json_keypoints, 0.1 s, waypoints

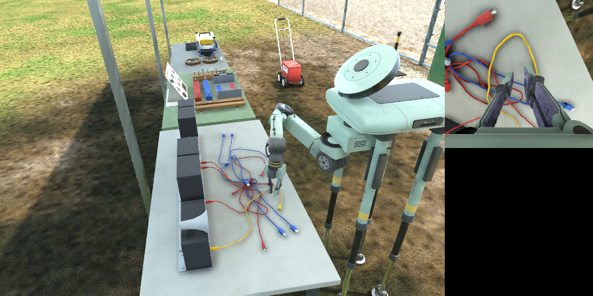R 515 39 877, 4 5 -100, -76 65 0, 20. Base. Camera 821 1087 1808, -7 -85 -53, -99 12 -7
{"arm": {"points": [509.3, 32.8, 997.2, 529.9, 25.5, 877.5, 499.4, 51.5, 877.4]}, "base": [0.0, 0.0, 0.000]}

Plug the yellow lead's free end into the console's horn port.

{"arm": {"points": [492.5, 64.8, 990.5, 518.2, 69.6, 871.5, 480.5, 88.3, 871.6]}, "base": [-0.2, 0.0, 0.000]}
